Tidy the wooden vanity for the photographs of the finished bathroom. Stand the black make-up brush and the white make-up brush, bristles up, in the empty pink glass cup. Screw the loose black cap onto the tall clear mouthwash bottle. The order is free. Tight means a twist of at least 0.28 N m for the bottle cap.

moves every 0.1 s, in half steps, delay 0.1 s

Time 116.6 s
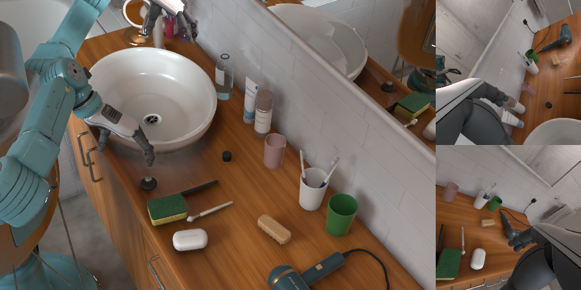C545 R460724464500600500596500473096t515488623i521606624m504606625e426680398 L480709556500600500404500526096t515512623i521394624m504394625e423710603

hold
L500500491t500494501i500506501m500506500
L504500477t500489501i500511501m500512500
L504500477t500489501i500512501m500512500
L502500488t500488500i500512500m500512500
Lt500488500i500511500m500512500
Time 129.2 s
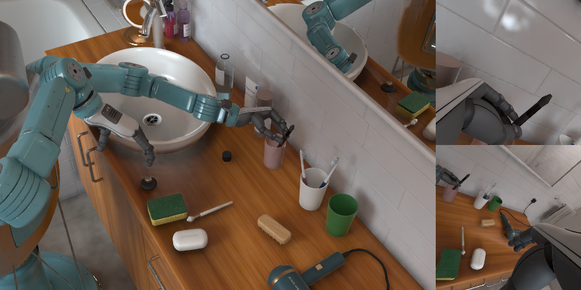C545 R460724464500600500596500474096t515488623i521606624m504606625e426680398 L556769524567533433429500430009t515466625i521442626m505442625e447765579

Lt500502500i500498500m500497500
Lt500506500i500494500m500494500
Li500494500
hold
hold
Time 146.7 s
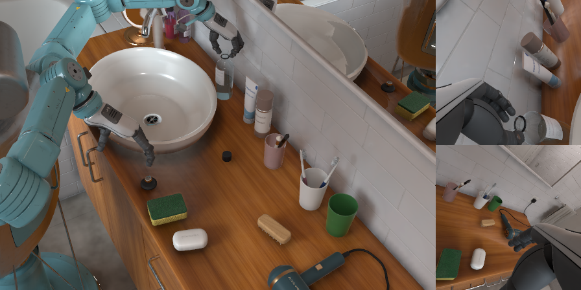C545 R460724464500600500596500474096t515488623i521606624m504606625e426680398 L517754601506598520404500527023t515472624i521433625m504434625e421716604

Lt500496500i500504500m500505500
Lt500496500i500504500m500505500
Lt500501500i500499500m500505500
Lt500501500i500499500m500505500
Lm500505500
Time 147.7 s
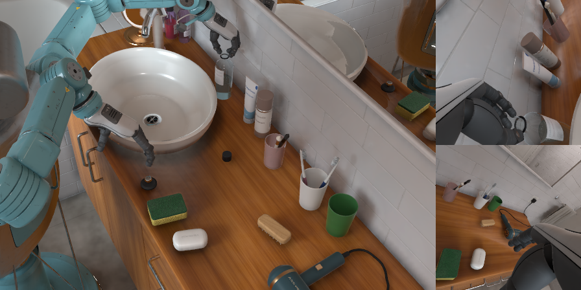C545 R460724464500600500596500474096t515488623i521606624m504606625e426680398 L517754601506598520404500527015t515471625i521435625m504446626e421716604

L500472500i500505498m500503498
L503444499t500490497i499507498
L503422499t500489496i499509497m500503498
L500414500t501488496i499510497e571584476
L498414496t501486495i499512496m501503498
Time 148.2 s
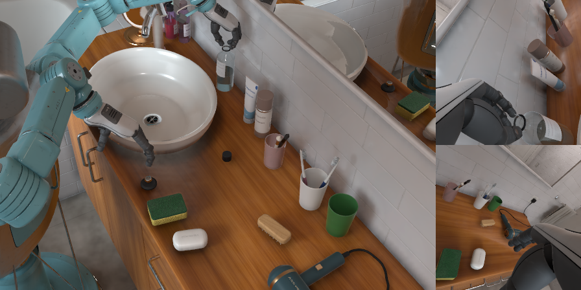C545 R460724464500600500596500473096t515488623i521606624m504606625e426680398 L518744601506598520404501527010t515466624i521435625m504446625e426722604

L495412484t502485495i499513496m501503499
L491432456
L487464426
L485490409t501484495
L483500403
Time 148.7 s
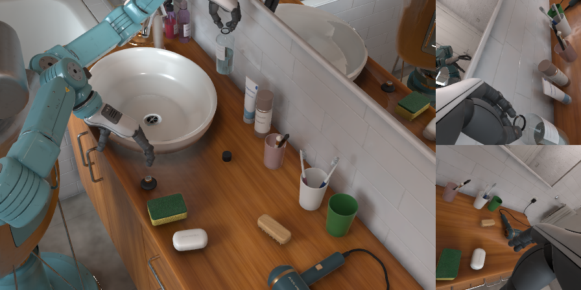C545 R460724464500600500596500473096t515488623i521606624m504606625e426680398 L516726590506598520404501527009t515466624i521436625m504447624e442730596

L482502402e515504490
L483502403e511498493
L483502403e515492490
L483502403e523492483
L483502403e528488479
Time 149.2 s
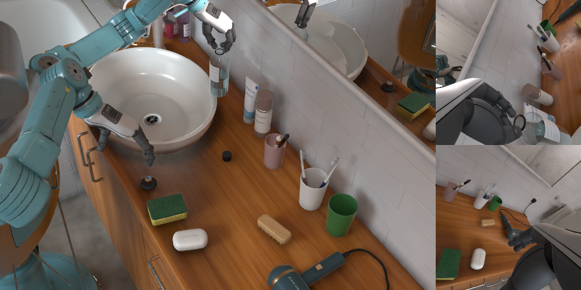C545 R460724464500600500596500474096t515488623i521606624m504606625e426680398 L512727567506598520404501527009t515465624i521436625m504447624e445730594

L482502405e529482477
L483502403e530478476
L483502403e528468475
L482502405e531468469
L482504407e530466467
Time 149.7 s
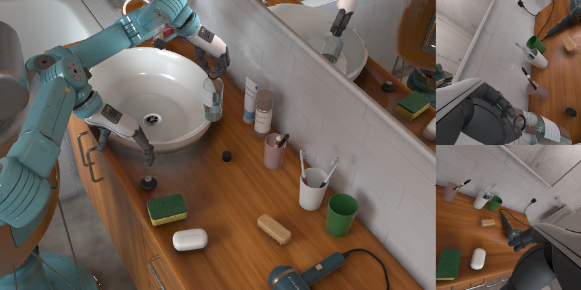C545 R460724464500600500596500474096t515488623i521606624m504606625e426680398 L508728541506598520404500527009t515465624i521436625m504447624e453725587

L485512409e531468462
L487520414e530472459
L485530420e530486459
L487538426e529498461
L488546431e523498467
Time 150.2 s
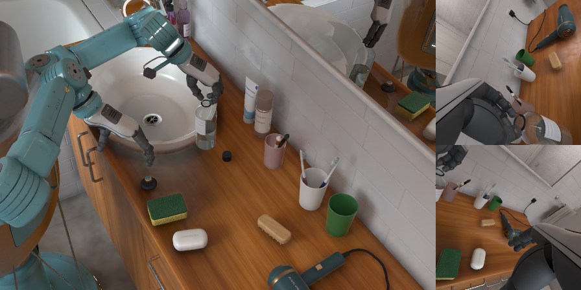C545 R460724464500600500596500473096t515488623i521606624m504606625e426680398 L503734516506598520404500527009t515465624i521436625m504447624e463718576

L489550439e521500466
L489552443500500500500
L490554444
L493552452i500514496m500502500
L494546467
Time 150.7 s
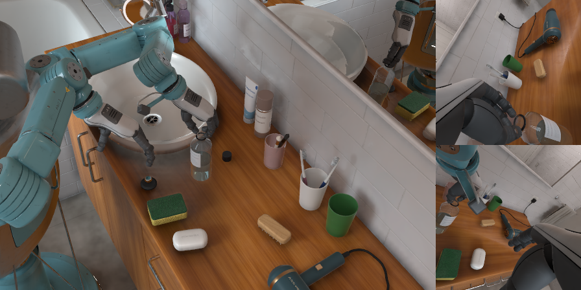C545 R460724464500600500596500474096t515488623i521606624m504606625e426680398 L500747500506598520404500527009t515465624i521436625m504447624e469721566

L496534482
L498524495t502486495i499513496m500502499
L500512500t501494498i499506498m500501499
Lt500501500i499500500m500500499
Li500499500m500499500
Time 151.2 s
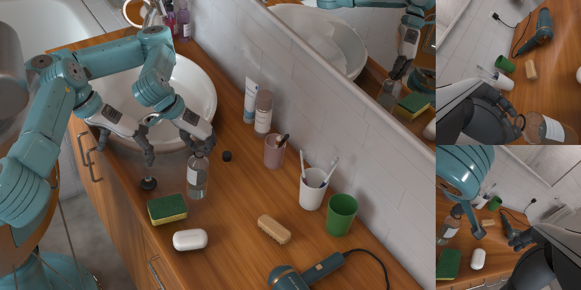C545 R460724464500600500596500474096t515488623i521606624m504606625e426680398 L500754497506598520404501527009t515466624i522436625m504447625e469724565

Lt500501500i500498500m500498500
Lt500502500i500497500m500497500
Lt500504500i500496500m500495500
Lt501510500i500491500m500485500
Lt501510500m500485500
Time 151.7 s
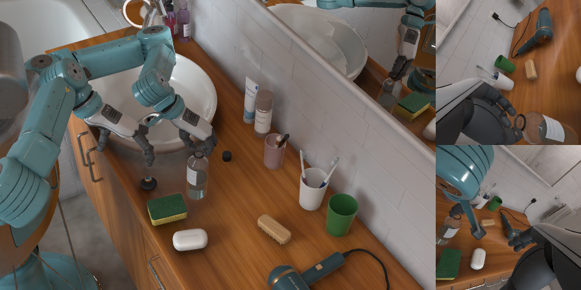C545 R460724464500600500596500474096t515488623i521606624m504606625e426680398 L500754497506598520404500527016t514469624i522432626m504443625e469724565

Li499496500m500488500
Li499501500
hold
hold
hold
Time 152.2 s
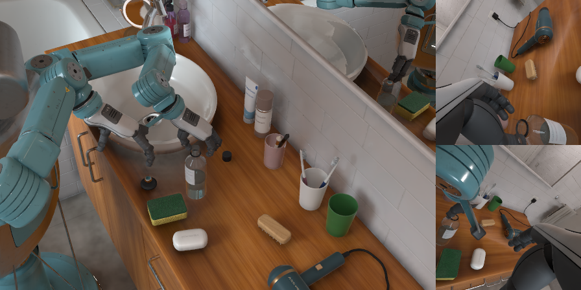C545 R460724464500600500596500474096t515488623i521606624m504606625e426680398 L500754497506598520404500527036t515479624i521427626m504428625e469724565

R511516504510498499500t500504501i500497501m500496500 L502474501
R523532508521498496500t500509501i500491501m500491500 L505458507498498499500t500503500i500498500m500497500
R531544511531496494500t500511501i500489501m500488500 L520486530495492502500t500504500i500497500m500496500
R534548513535496495500t500506500i500495500m500495500 L535530556489486503500t500503500e470516557
R538552514536496493500t500504500i500496500m500495500 L541558569487484502500
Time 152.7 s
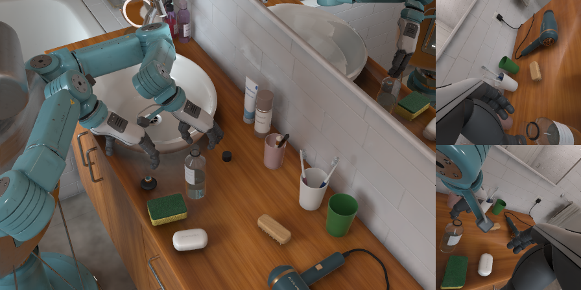C545 R464730466502599513597501475087t515496624i521597626m504598625e429686393 L501750499505598518403501524040t515481624i521426626m504426625e468723567

R538552514536496493500t500508501i500495501 L540568571488486500500
R536552513536496493500t500502500i500498500m500498500 L539572568488486500500
R536550513536496493500t500507500i500497500m500498500 L539572568487484502500
R536550513536496493500t500497499i500501499m500499500e506572464 L541572569487484502500
R536550513538496494500t500497500e503574467 L539570566490486501500
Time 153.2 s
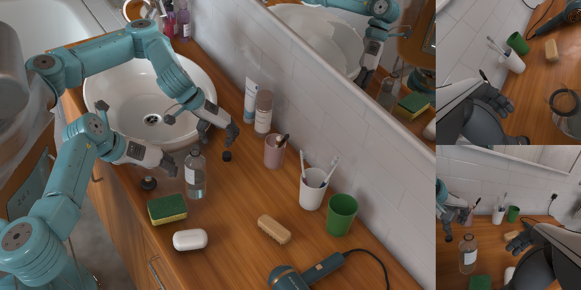C545 R474743471507589544598503480075t515503625i521592626m504594625e433703382 L512767517502600507401501511043t515482624i521424626m504424625e457731583

R536550513536496493500 L534560558491488500500
R539550513536496493500i500501500 L525546544493490501500
R539550513536496493500 L516526525496494500500
R537550512538496494500
R535548511537496491500
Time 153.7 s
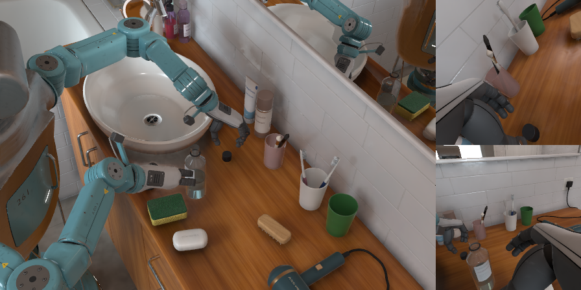C545 R485757476509567574599503485078t515500625i521593625m504593625e432730375 L520781530500600500400500501043t515482624i521424626m504424625e451734589

R537548512537496491500
R537548512536496493500
R535548511535496495500
R529542510531498494500
R521532507524498495500
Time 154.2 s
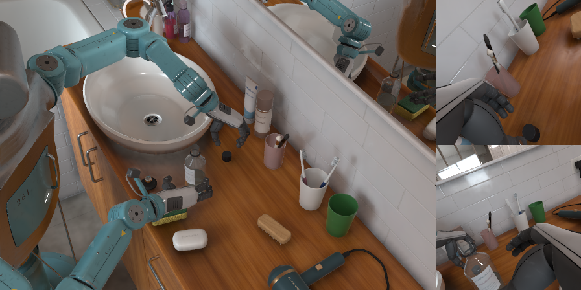C545 R494767480509542590599501490078t515500625i521593625m504593625e429749376 L520781530500600500400500501043t515482624i521424626m504424625e451734589

R512516502514500496500
R506504501505500498500
R502500501
hold
hold
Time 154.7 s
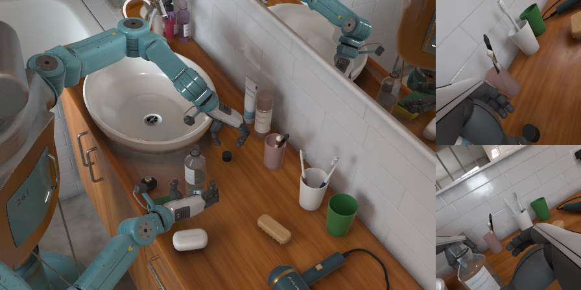C545 R497771481509531595600500491078t515500625i521593625m504593625e427758378 L520781530501600500400501501043t515482624i521424626m504424625e451734589

R502504517e509502512
R503508536e514510528
R503510552e515518543
R504510558e515520550 L500502500
R505510560 L497520501
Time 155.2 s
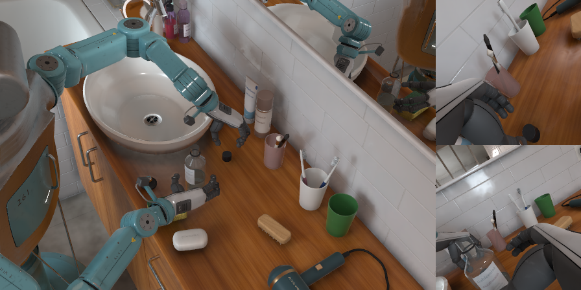C545 R497773490508531595600500491078t515500625i521593625m504593625e430761386 L520781530501600500400501501043t515482624i521424626m504424625e451734589

R508512560t500502500i500497500m500497500 L497538501499500502500
R504510553t500504500i500495500m500495500 L497546501
R503508543 L498546499
R503508531t500501500i500499500m500499500 L500538500
R503506523t500507500i500495500m500498500 L500528500
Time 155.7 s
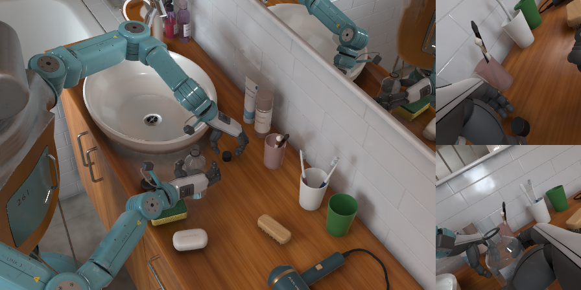C545 R499776503509531595600500491071t515503625i521589625m504589625e432765398 L519792530500600500400500501043t515482624i521424626m504424625e450738589

Rt500501500i500499500m500499500 L500514500
Rt500504500i500496500m500498500
R500500500t500499500i500502500m500501500
Rt500501500i500497500m500497500 Lt500497500i500503499m500502500
Rt500504500i500495500m500495500 Lt500491500i500509500m500508500
Lt500488500i500512500m500511500
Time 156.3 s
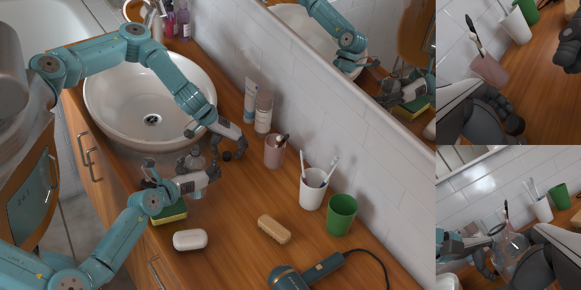C545 R499776505509531595600500491063t515507625i521584625m504586625e432765400 L519794530500600500400500501038t515480624i521427625m504426625e450738589

Ri500495500m500495500 Lt500489500i500511500m500511500
Rt500504500i500495500m500495500 Lt500490500i500506500m500510500
Rt500504500i500495500m500495500 Lt500503500i500500499m500505500
Ri500495500m500495500 Lt501500499i500503499m500499500
Rt500504500i500495500m500495500 Lt502487496i499512497m500502499
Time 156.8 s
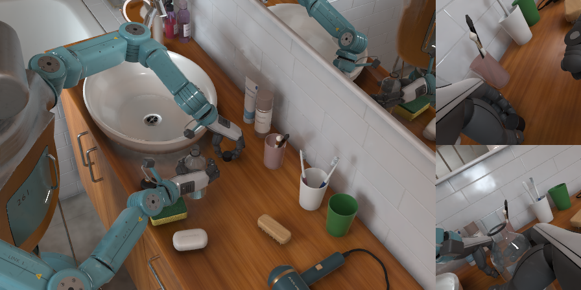C545 R499776505509531595600500491050t515513625i521577625m504579625e432765400 L519793530500600500400500501022t515473625i521434626m504438625e450738589

Rt500504500i500495500m500495500 Lt503472491i499518495m500506497
Rt500504500i500495500m500495500 Lt504464485i499523491m500510495
Rt500505500i500495500m500495500 Lt504467486i499524490
Rt500505500i500495500m500495500 Lt505467486i499526490m501510496
Rt499500500i500495500m500495500
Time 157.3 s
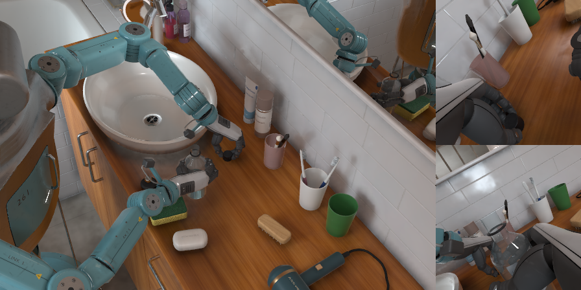C545 R499776505509531595600500491036t515519625i521569625m504570625e432765400 L519793530500600500400500501017t514469624i523435626m503439624e450738589

Rt500499500i500495500m500495500
Ri500495500m500495500
Ri501500500m500495500 Lt510471488i491521491m500508496
Ri500501500m500495500 Lt511473489i491520491
Rm500495500 Lt512474490i493520492m500507497
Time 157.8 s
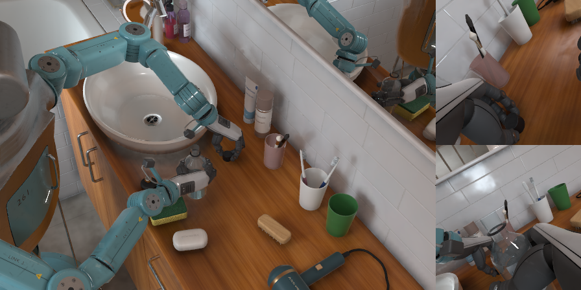C545 R499776505509531595600500491032t515517625i521565625m504564625e432765400 L519794530500600500400500501015t510469623i524437626m504440624e450738589

Rm500495500 Lt510477492i498519493m501505498
Rm500495500 Lt507482494i498517494m501502499
Rm500495500 Lm501501500
Rm500494500 Lt504482494
Rm500494500 Lt503481494i498519494
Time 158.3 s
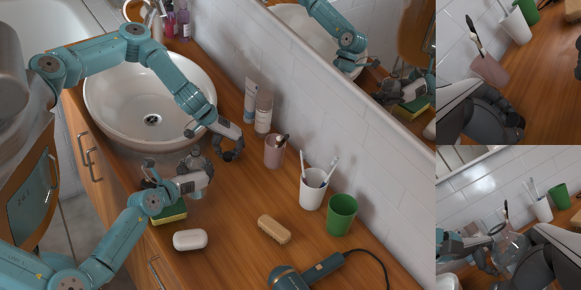C545 R499776505509531595600500491029t515517625i521566625m504556626e432765400 L519793530500600499400500501017t518470624i521434626m504441624e450738589

Rt500510499i500496499m500498499 Lt502478493i499520493m500503499
Rt501524495i500487496m500495496 Lt502477492i499521493
Rt503536489i499480493m500492494
Rt503534488i499481492m501489493 L500496500i498521492
Rt503529490i499484494m501489494 L501470498t503478492
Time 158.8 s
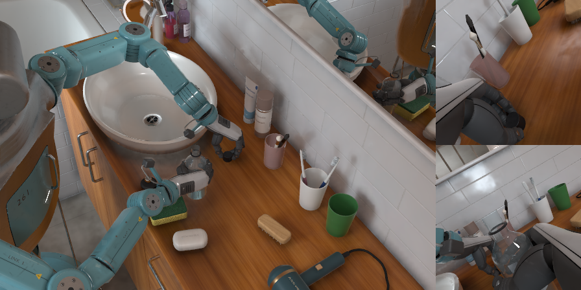C545 R499776505509531595600500491012t516528622i521559623m504553623e432765400 L519793530500600500400500501017t517470624i522434626m504441624e450738589

Rt502525492 L498440495502498501500e504476500
L489420482500496500500
L478412467500492500500
L468416452500488500500
L462420442500486500500t502475491i498522492
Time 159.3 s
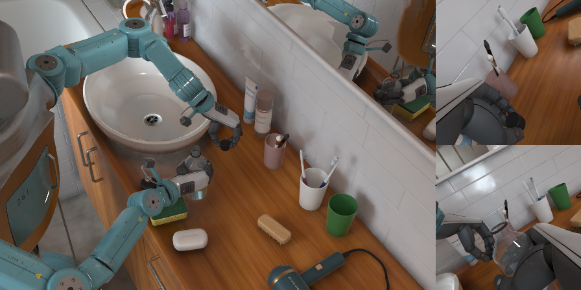C545 R499776505509531595600500491012t515528622i521558622m505552623e432765400 L515774523500600500400500495017t517470624i522435626m504441624e454733586

L458424437502486501500t503472489i498524491m501505498
L458426437502486501500t503469487i499526489m501506497e546472450
L458426437499486502500
L458426437499486502500t503470487e543454437
L458426437500486500500t505473490i494523491m500505498e535432435
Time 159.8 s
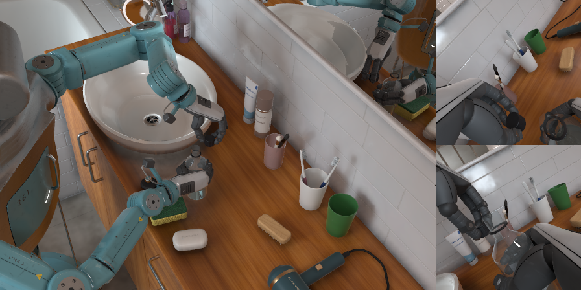C545 R499776505509531595600500491012t515528622i521558622m505552623e432766400 L504754507500600499402500482015t512468624i527437625m505441624e465725572

Rt504526491i499487496m499491496 L460432441502486501500t508481494i493518493m500503499e525418440
L471464458502490501500t509480493i494519493m500504498e513438457
L485498478500494500500t508477492i497521492m500505498e506474478
L495510493t506478492i497520493m500503499
L499504497t505479493i497519493
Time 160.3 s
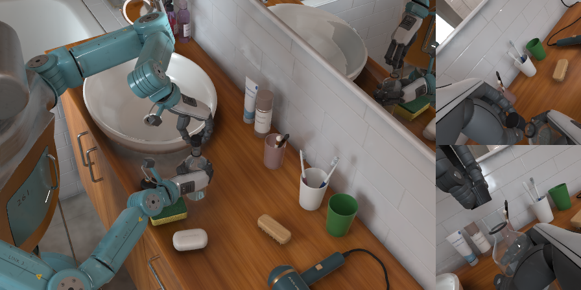C545 R499776505509531595600500491012t516528621i520558622m503552623e432766400 L498746498500600500403500474017t516470624i522435626m504441624e469713563

Lm501502499
Lt502480493m501501499
hold
L502502501
Rt502526492 L502504501t500478492i500521492e497494505
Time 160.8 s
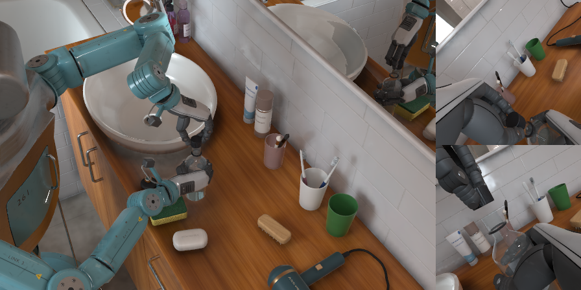C545 R499776504509531595600500491012t516528621i520558622m503551623e432765400 L498746497500600500403500475017t518470624i520434626m504441624e469713563

L501508503t500477492e495490504
L501508503t500477492e495490504
L502510501m500503499e496492502
L502512501i500522492e497494501
L500510500e497492501
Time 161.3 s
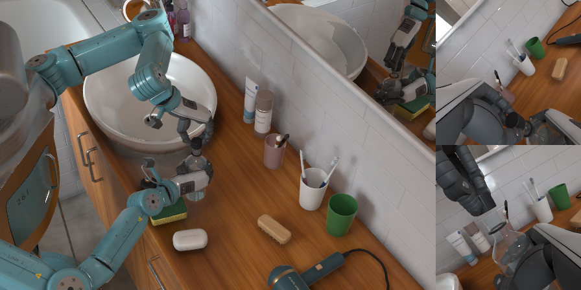C545 R499776504509531595600500491012t516528622i520558622m503551623e432765400 L498749498500600500403500474017t516470624i520434626m504441624e468711564

L500510500e496490502
L500510500e497494505
L500510500e499498502
Rt501526492 L500512500
L500512500
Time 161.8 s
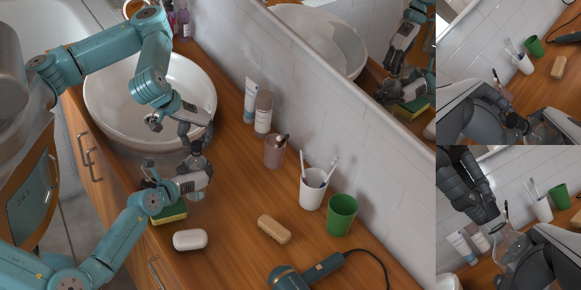C545 R499776505509531595600500491012t516528622i520558622m503551623e432765400 L498751498500600500403500475017t515469624i522435626m504441624e468710564

L500510500
L500508500
L502506501t503476491i498523491
hold
L502504501t504473489i498524490m501505498
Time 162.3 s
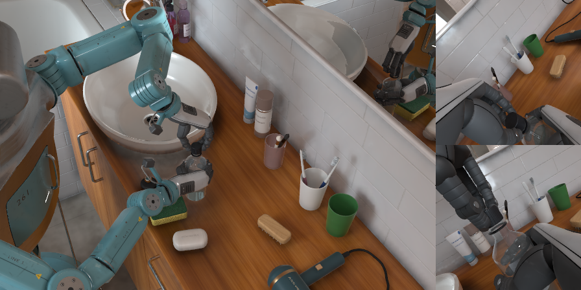C545 R499776505509531595600500491012t515528622i520558622m503552623e432765400 L498753498500600500403500475017t514469624i521435626m504441624e468711565

Lt505470487i499526489m501506497
Lt505468486i499527489m501507497
L502504501500506500500
L502504501501540503500i497527488
L502504501501576503500
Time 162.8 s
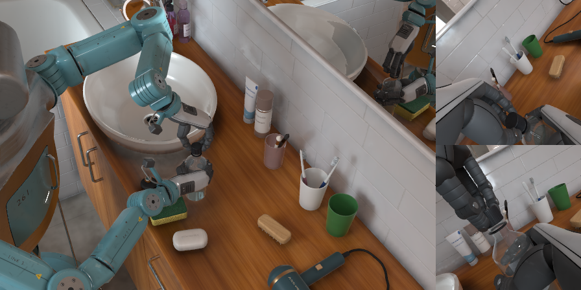C545 R499776504509531595600500491012t515528622i520558622m503552623e432765400 L498753498499600500401499485016t514469624i522435626m504441624e467712567

L503504502500596500500t506469487i497527489m500506498
L503504502500600500500
L503502499500600500500
L503502499498600499500t510473489m500504498
L504502500498600499500t513478492i487521490m501503499
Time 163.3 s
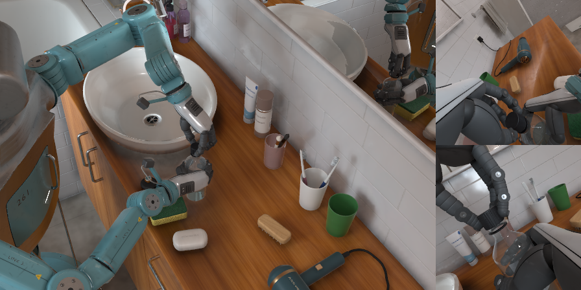C545 R499776504509531595600500491012t515528622i520558622m503551623e432766400 L498753498499600501420499560009t508466623i532441624m504442624e459718580

L504502500500600500500t515481494i488518492m501502499
L503504499501600498500t515483494i488517493m501501499
L502506497501600498500t513484495i491516494m500499500
L502506497501600498500i494517495m500498501
L502504497503600499500t505481494i498518494m500496502
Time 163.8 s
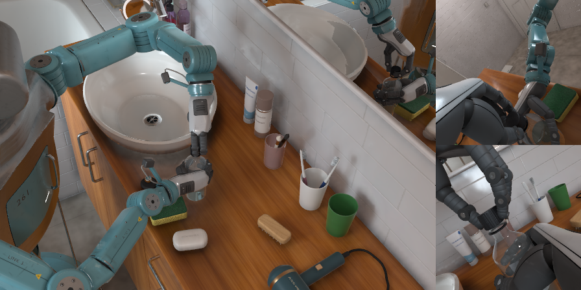C545 R499776504509531595600500491012t514528622i520558622m503552623e432765400 L499753497501600499506501600015t520469624i521434626m504445623e463724576

L499506497503600499500t502478492i499523492m500496502
L498506499503600499500t499476491i499524491m500499500
L498506499503600499500t499474490i499525491m500502499
L498506499503594499500t499473489i500526490m500503498
L498504499504560498500t499472489
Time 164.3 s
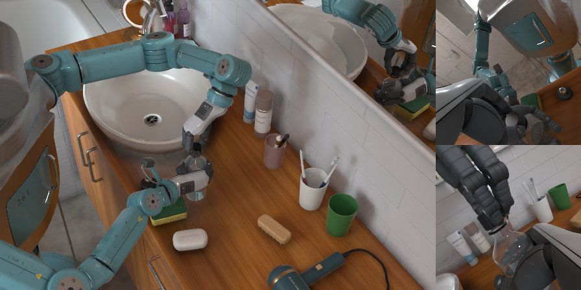C545 R499776504509531595600500491012t514528622i520558622m503552623e432765400 L499753496500600497581501558016t521469624i519434626m504442624e473725555

L500504500505524498500t498471488i501527490
L501504503i499527489
hold
hold
L500500500500500500500t501472489i505525491m501505499
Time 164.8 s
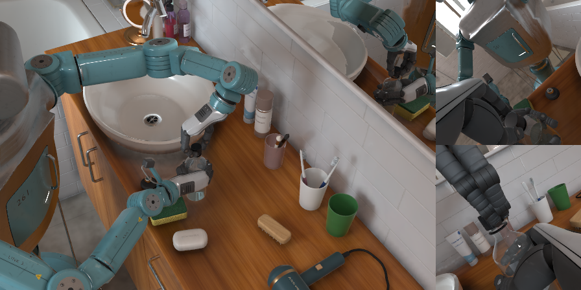C545 R499776504509531595600500491012t514528622i520558622m503552623e432765400 L499753496500600499587501549016t518469624i515434625m503441624e474725552

hold
hold
Lt499472489i499526490m501502499
Lt501474490i497523491
Lt501488497i499511497m500502499
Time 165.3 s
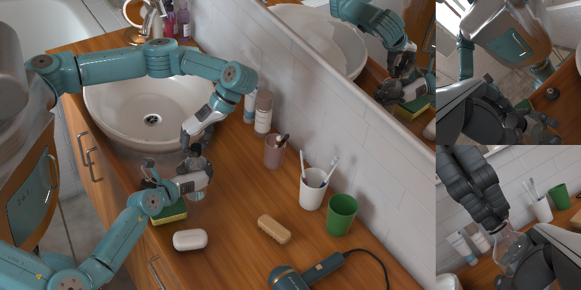C545 R499776504509531595600500491012t514528622i520558622m503552623e432765400 L499753496500600498587501549017t514469624i519434626m504440625e474725552

Lt502500500i502500500m500501500
Lt502501500i501499500m500500499
Lt501501500i501498500m500499500
Lt501501500i501498500m500498500
Lt501503500i501496500m500496501
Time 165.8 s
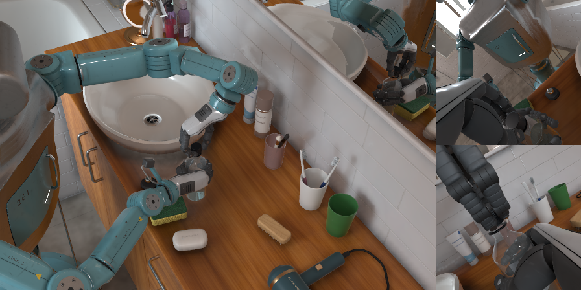C545 R499776505509531595600500491012t514528622i520558622m503552623e432765400 L499753496500600498587501549021t516472625i522432626m504439625e474725552

Lt500509499i500493499m500488500
Lt499508499i499495499
Lt499505500i499498500m500492500
L502500501500498500500t499501500i499501500
L502502501503472499500
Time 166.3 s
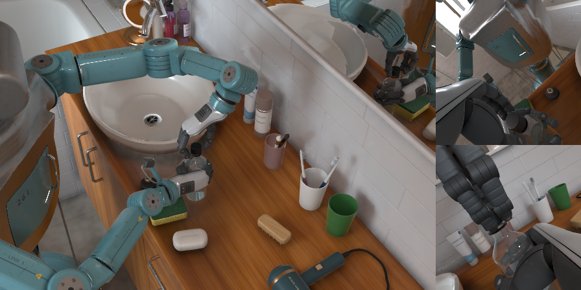C545 R499776505509531595600500491012t514528622i520558622m503552623e432765400 L499753496500600499587501550038t516480624i521426626m504428625e474725552

L503504502503438499500
L502502504500416500500t500499500
L502502504499408502500e464502583
L501500503499406502500
L499500502499406502500
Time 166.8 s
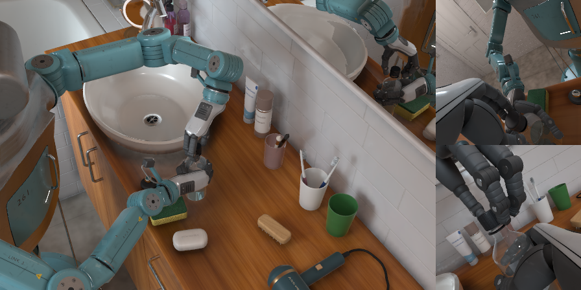C545 R499776505509531595600500491012t514528622i520558622m503552623e432765400 L499754497500600500533499595036t515479624i521427625m504428625e467726570

L499500502499408502500
L499500502498408503500
L499500502498408503500
L498500499499408502500e478482527
L498498499499408502500
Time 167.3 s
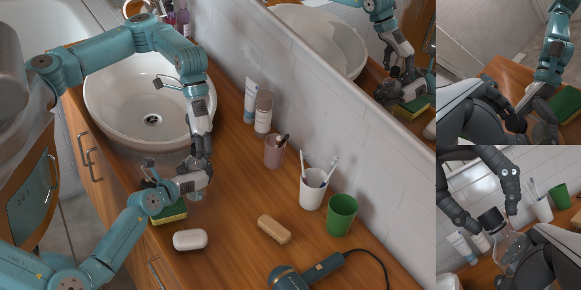C545 R499776505509531595600500491012t514528622i520558622m503552623e432765400 L499754497499600500459500591036t515479624i521427625m504428625e460725580

L498498499499406502500
L498500499499406502500
L498500499499406502500e527478460
L499500497499406502500
L499500497499408502500
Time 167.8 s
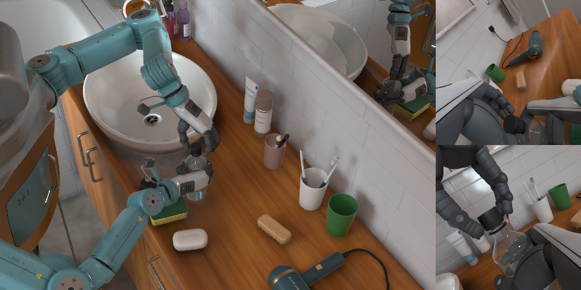C545 R499776505509531595600500491012t514528622i520558622m503552623e432765400 L498754497499600498402499521036t515479624i521427625m504428625e463718575

L498500499500434500500
L500498500500470500500
hold
Li500501500m500501500
Rt501526492 Lt500496500i500505500m500504500
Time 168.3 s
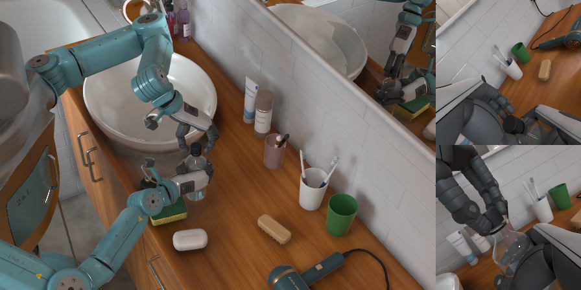C545 R499776505509531595600500491012t514528622i520558622m503552623e432765400 L498753497499600497400499492036t515479624i521427625m504428625e467717568

hold
Lt500496500i500505500m500504500
Lt500497500i500505500m500504500
Lt500497500i500505500m500504500
Lt499497500i500505500m500504500
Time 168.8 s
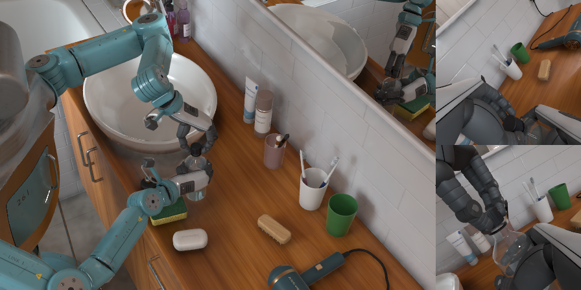C545 R499776505509531595600500491012t514528622i520558622m503552623e432765400 L498753497499600497400499492025t516474624i521435626m504434625e467717568

Lt499501500i500505500m500505500
Li500501500
Lt500498500i500503499m500500499
Lt501483496i499510497m500503499
Lt503473491i499517494m500506497
